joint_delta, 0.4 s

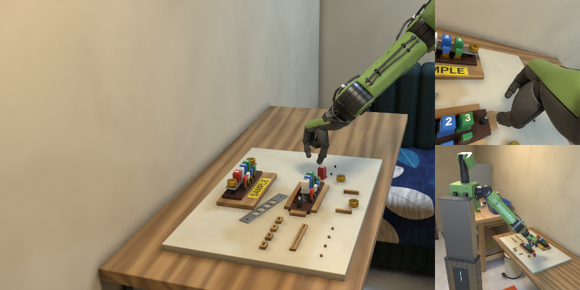R joints -32 49 100 -72 114, 258 -529 919, 7 -8 -99, 5 -100 9, 17, tips 15 24 124, 16 69 126, 6 43 74, -10 41 66. Torso joints 899. Base. Camera 1128 653 1491, -41 -84 -34, -89 45 -5

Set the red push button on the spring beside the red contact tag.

R389577496653443499t500500500i500500500m500500500r500500500 B500500500
